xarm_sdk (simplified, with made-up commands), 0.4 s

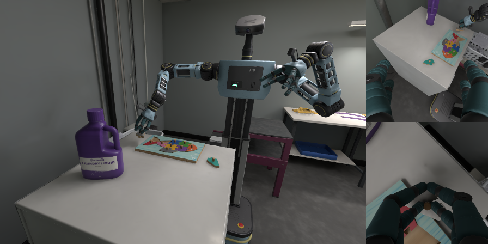R 449 -545 93, 39 -40 -83, -67 -74 5, 0, tips 19 -7 130, 19 7 130, -19 13 131, -19 -12 131. L 443 113 382, 34 -69 -64, -85 -52 10, 112, tips 19 66 131, 19 -66 131, -19 -66 131, -19 66 131. Base. Camera 1255 -29 464, -90 -28 -33, -31 95 2
right.set_servo_cartesian([449.1, -544.7, 92.6, 176.7, -33.9, -40.1])
right.set_gripper_position(0)
right.move_thumb(18.6, -6.6, 130.3)
right.move_index(18.6, 6.8, 130.4)
right.move_middle(-18.6, 13.2, 131.4)
right.move_ring(-18.6, -12.1, 131.5)
left.set_servo_cartesian([443.0, 113.4, 382.1, 171.0, -49.7, -51.8])
left.set_gripper_position(850)
left.move_thumb(18.6, 66.1, 131.0)
left.move_index(18.6, -66.2, 131.0)
left.move_middle(-18.6, -66.2, 131.0)
left.move_ring(-18.6, 66.2, 131.0)
base.move(0.0, 0.0, 0.0)

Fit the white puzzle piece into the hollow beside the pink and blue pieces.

right.set_servo_cartesian([439.8, -508.3, 92.5, 176.0, -34.4, -18.4])
right.move_thumb(18.6, -5.0, 129.6)
right.move_index(18.6, 3.8, 128.7)
right.move_middle(-18.6, 7.2, 129.4)
right.move_ring(-18.6, -6.0, 129.4)
left.set_servo_cartesian([443.0, 113.4, 382.1, 171.0, -49.8, -51.7])
base.move(0.0, 0.1, 0.0)
